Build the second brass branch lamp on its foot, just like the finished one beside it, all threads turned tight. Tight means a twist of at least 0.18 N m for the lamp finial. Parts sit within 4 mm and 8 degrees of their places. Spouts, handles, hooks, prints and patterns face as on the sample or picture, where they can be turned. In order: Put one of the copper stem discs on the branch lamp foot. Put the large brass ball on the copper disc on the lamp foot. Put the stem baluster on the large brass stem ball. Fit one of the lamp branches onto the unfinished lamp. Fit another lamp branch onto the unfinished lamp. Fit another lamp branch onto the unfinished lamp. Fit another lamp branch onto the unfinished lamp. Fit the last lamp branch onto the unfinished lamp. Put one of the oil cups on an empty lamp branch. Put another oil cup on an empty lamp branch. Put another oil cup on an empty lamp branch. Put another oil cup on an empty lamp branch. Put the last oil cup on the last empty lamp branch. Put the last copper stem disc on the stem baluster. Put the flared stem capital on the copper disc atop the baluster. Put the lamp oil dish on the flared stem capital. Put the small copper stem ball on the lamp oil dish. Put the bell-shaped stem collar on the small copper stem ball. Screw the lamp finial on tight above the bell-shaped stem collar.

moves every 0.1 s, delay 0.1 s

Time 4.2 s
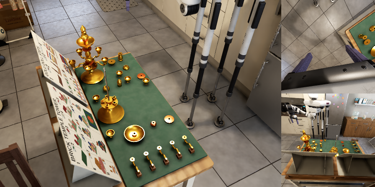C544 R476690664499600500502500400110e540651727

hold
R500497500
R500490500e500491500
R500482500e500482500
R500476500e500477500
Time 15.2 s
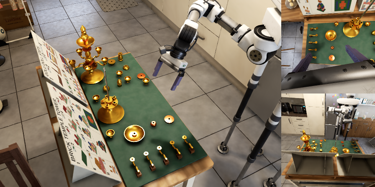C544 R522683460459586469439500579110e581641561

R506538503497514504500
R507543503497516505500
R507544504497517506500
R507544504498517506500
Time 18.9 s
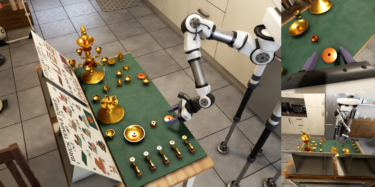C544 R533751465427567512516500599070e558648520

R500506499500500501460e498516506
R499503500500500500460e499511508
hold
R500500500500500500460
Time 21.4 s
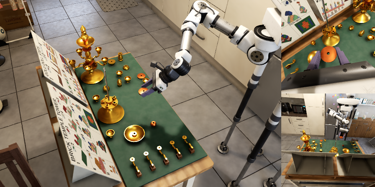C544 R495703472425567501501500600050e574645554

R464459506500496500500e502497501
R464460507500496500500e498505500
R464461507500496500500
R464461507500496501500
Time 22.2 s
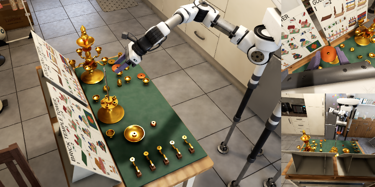C544 R467671478426567493490500600050e571642549

R492491502
hold
hold
hold
R492500499
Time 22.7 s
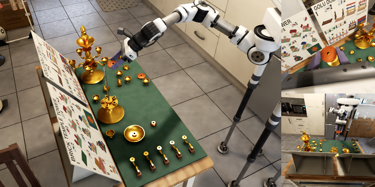C544 R465669478426566492490500599050e571641548

R483500498
R477501497
R477502498
R484503499
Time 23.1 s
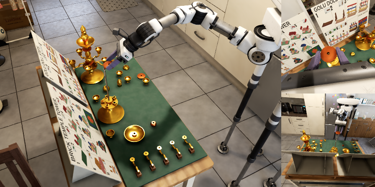C544 R458669477426567492490500599050e568643543

R492504500
R497505500
R500508500
R500513500
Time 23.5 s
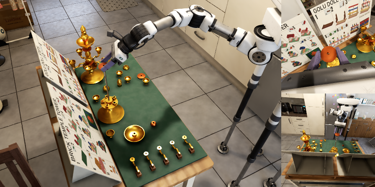C544 R454672477426566493490500599050e565645541

R500518500
R500528500
R501537500
R500544500
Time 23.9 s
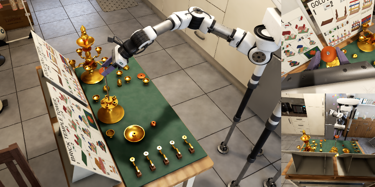C544 R454680477426566493490500599050e565648542

R500547500
R500547500
R500547500
R500547500
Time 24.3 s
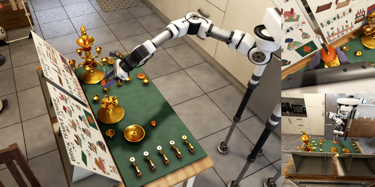C544 R454702477426566493490500599050e563660544

R501546500
R500540500500500500490
R500532500500500500490e499516499
R500522500500500500490e499510499
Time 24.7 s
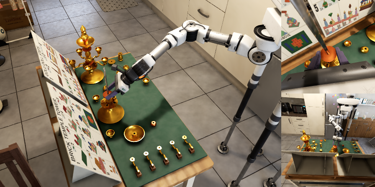C544 R454720477426567493490500599048e563669543

R500514500e499506499
R500507500e500503500
R500502500500500500518e500501500
Re500500500
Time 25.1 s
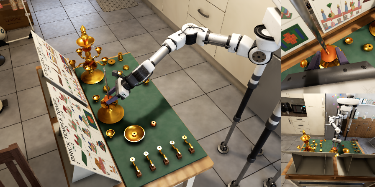C544 R454725477426566493490499599048e562671543

hold
R500500500
hold
hold
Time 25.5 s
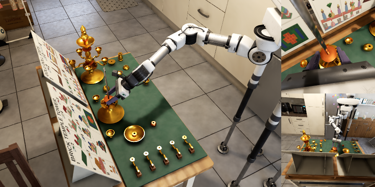C544 R454725477426567493490499599066e562671543

hold
hold
R506494500
R513488502500500500494
R520483510500502500500
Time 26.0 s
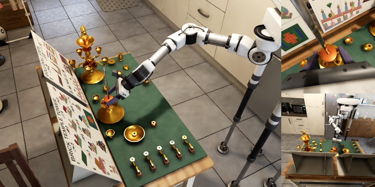C544 R455724477426566492490500599066e563670545

R523484520500505500500
R517492534500509499500
R508502545500512498500e513495519
R500510550500515498500e510500514
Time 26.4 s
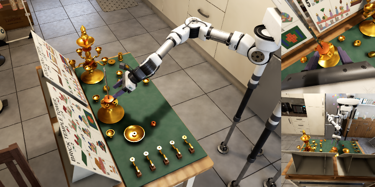C544 R463719488426567499499500600060e569666554

R495514549500516499500e506506509
R488519545500516499500e500510500
R481523541500516499500
R475527534500515498500
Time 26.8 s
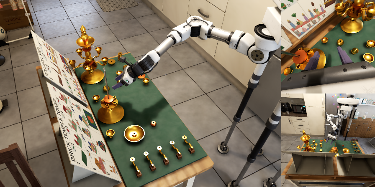C544 R459726508429568516522500598060e570670555

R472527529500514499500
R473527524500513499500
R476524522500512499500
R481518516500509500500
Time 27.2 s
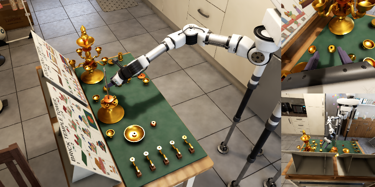C544 R449736519434570528539500592060e565676547

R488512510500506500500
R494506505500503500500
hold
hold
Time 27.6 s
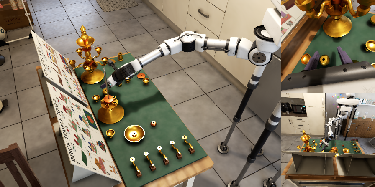C544 R443742524438570535548500587060e561681540

hold
R499495495500495500500
R499491490500490500500
R499490486500487500500
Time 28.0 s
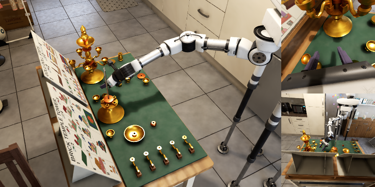C544 R443741523437570533546500589060e561681540

R500492485500485500500
R499495483500483500500
R499499484500483500500
R500504484499484500500
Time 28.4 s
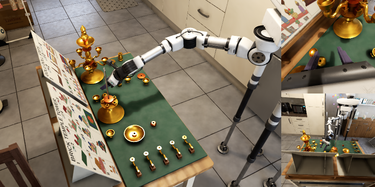C544 R443737516431570517523499597060e564679546

R501507484499485500500
R500508486500486500500
R500508489500489500500e501502501
R500506494500494500500e501500500
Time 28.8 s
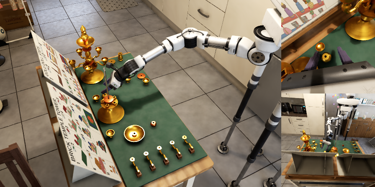C544 R443740510429570501501499600060e565680547

hold
hold
hold
R500505496
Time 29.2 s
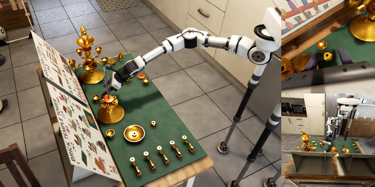C544 R443741509429570499498499600060e565680547

R500510492
R500518493
R500523498
R500521501
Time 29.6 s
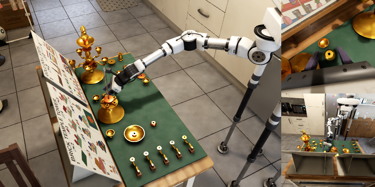C544 R443747507429570499498499600060e564683545

R500515500500500500460
R500508500500500500460
R500503500500500500460
R500500500500500500460
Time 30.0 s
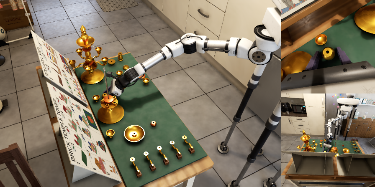C544 R443752507429570499498499600049e564687544

R500500500500500500460
hold
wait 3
R500491500
R500480500
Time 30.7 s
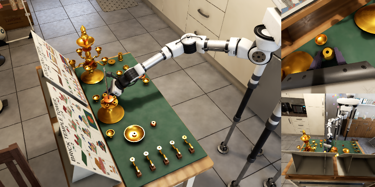C544 R443752507429570499498499600039e564687544

R500465499500499501500
R501456498500498500500
R501450498500497500500
R501448497500497500500
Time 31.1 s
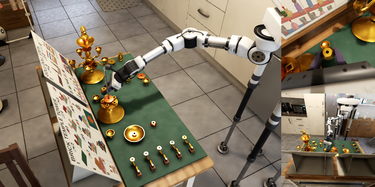C544 R443737506429570498496500600039e565680547

R501447496500496500500
R501447496500496500500e503469504
R502447495500496500500
R502447495500496500500
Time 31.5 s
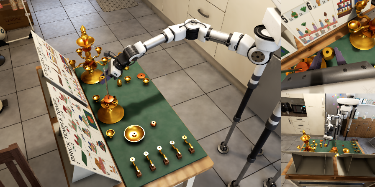C544 R444712504429570493490499600039e566665550

R501447495500495500500
R501447495500495500500
R503448492500496500500
R505449487500496500500
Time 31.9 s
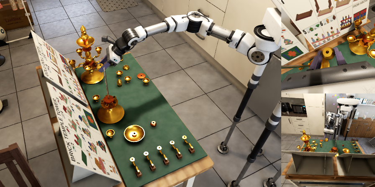C544 R445692502430570489484499599039e567658550

R507453479500495500500
R510458471500495500500
R512464465500496500500
R513468462500496500500
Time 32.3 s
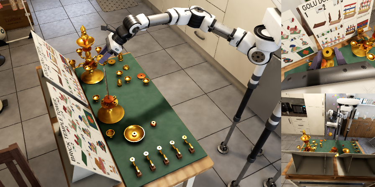C544 R448673492431570485477499597039e567648546

R513480463499496500500
R512492468499497500500
R507504480
R503511491
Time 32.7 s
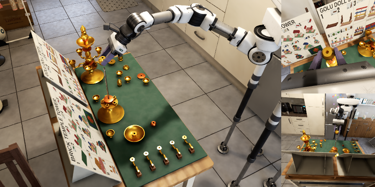C544 R454666478432570481473500596039e566643541

R501510498
hold
hold
hold
R500504500
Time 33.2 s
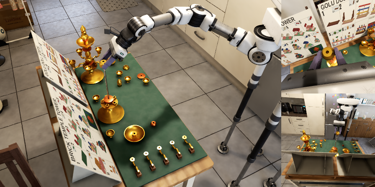C544 R454669477432570481473500596039e566644541

R499509500
R499512500
R500515500
R501524500
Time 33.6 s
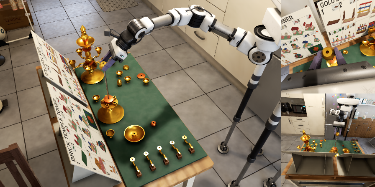C544 R454673477432570481473500596039e566646542

R500533500
R500541500500499501500
R500545500
R500546500500500500500
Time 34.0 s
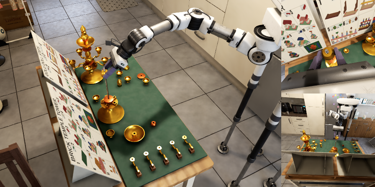C544 R454688477431570480472500596039e565654545

R500547500
R501547500
R501545500
R500539500
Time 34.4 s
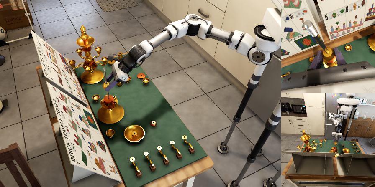C544 R454708477431570480472500596039e564663546

R500532500
R500522500
R501513500
R501505500
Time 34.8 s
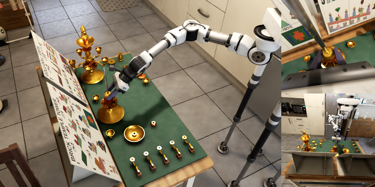C544 R454721477431570481472500596038e564669545

R500502500500500500518
R500501500
hold
hold
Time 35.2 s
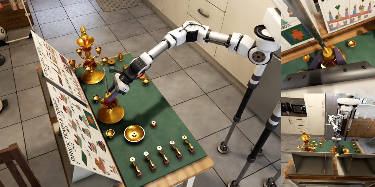C544 R454721477431570481472500596044e564669546

hold
hold
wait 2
R506493502
R513486505500500500497
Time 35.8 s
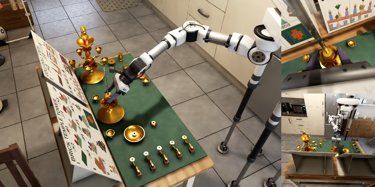C544 R454721477431570481472500596056e564668546

R519479515
R520478526500501500500
R513485540500502500500
R505493548500503500500e520491525
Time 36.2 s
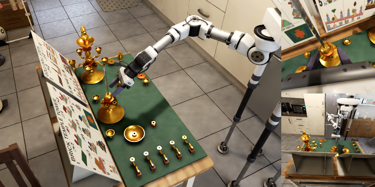C544 R461713485431570481474499596053e571663557

R500498553500503499500e520494523
R499500554500503499500
R499504554500504500500
R500507553500504500500
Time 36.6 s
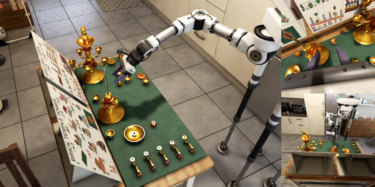C544 R462712505431570484477500597053e578662564

R500510553500503500500
R499512552500503500500
R499514551500503500500
R499514552500503500500
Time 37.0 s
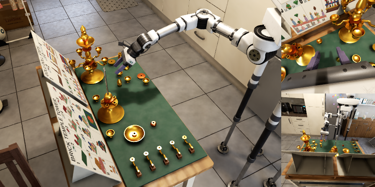C544 R461716527430570488482500598053e585666572

R500515553500504500500
R500514552500504500500
R500514551500503500500
R500514551501503500500
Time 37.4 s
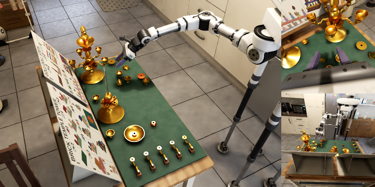C544 R461723552429570491488500599053e591672577

R500514551501504500500
R500514552500504500500
R500514553500503500500
R499514552500503500500
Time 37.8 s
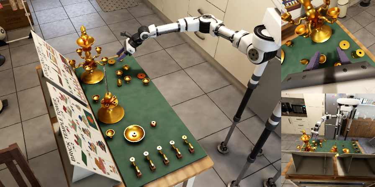C544 R461729575429570495493499600053e593679577

R499513548500504500500
R500512543
R500509533500502500500
R500506523500502500500
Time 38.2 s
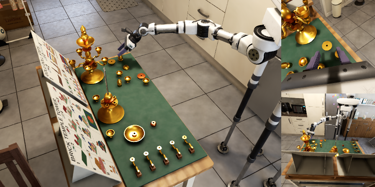C544 R460734592429571498496500600053e590683575

R499502511
hold
R500500500
hold
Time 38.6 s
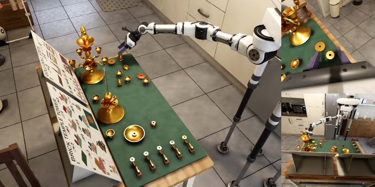C544 R460735598429571499498500600053e588685573

R500501501
R500507501
R500514501
R500522500
R500526501
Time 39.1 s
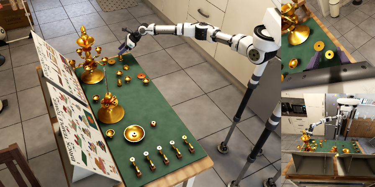C544 R460740599429571499498500600053e588688572

R500524501
R500520500
R500515500
R500512501501500501460
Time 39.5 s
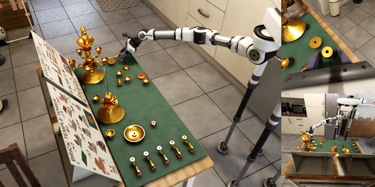C544 R460749599429571499498500600053e586692569

R500506500501500501460
R500503500500500500460
R500501500
hold
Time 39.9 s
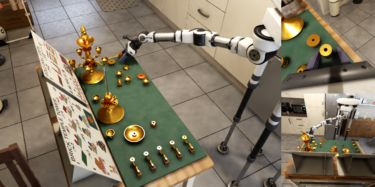C544 R460752599429570499498499600053e586694569

hold
hold
R500500500500500500460
R500500500500500500465
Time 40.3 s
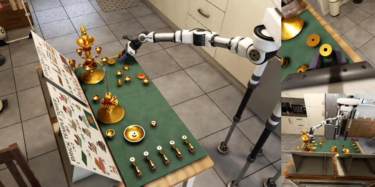C544 R460752599429570499498499600035e586694569

hold
hold
R500490500
R500479499
R500464496
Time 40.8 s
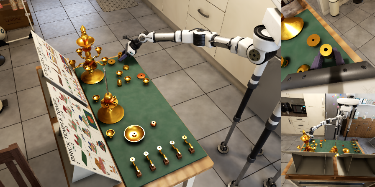C544 R460749599429570499498499600034e587691570

R500455491
R499455477500499500500
R498462464500497500500
R497468456500497500500
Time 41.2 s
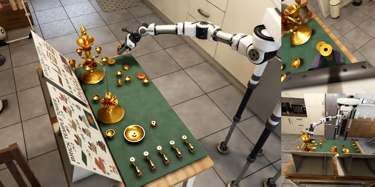C544 R460734594429570499498499600034e590683575

R497470454500497500500
R497469453499497500500
R497469454499497500500
R497468454500497500500
